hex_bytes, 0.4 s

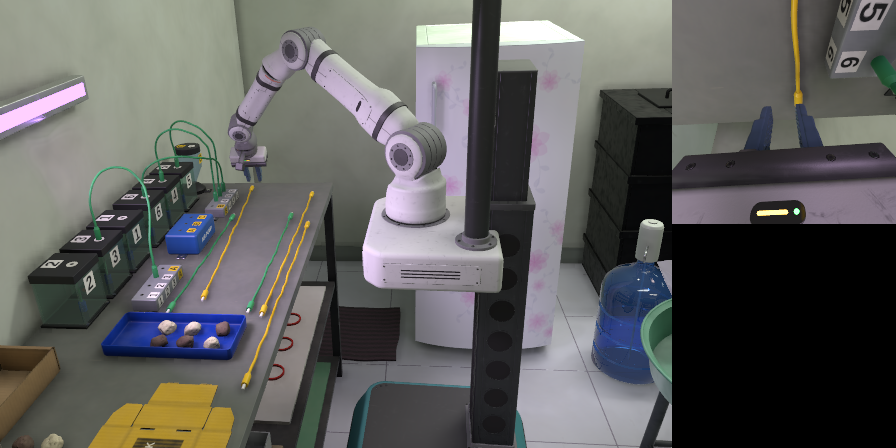R -302 656 1873, 2 88 48, -100 -1 6, 26. Base. Camera 1518, -2 41 91, 100 5 0

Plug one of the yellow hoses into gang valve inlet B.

7F388E89C6B35FB61FC29800800800
